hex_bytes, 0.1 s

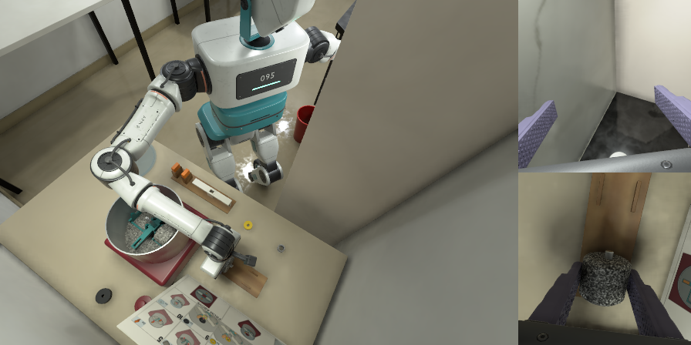R -46 831 133, 0 100 0, -49 0 -87, 58. L 527 490 578, -6 52 -85, -100 -6 4, 128. Base. Camera 1627, 7 87 49, 100 -8 0

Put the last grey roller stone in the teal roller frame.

800800746800800800A03800800800800800800000800800800
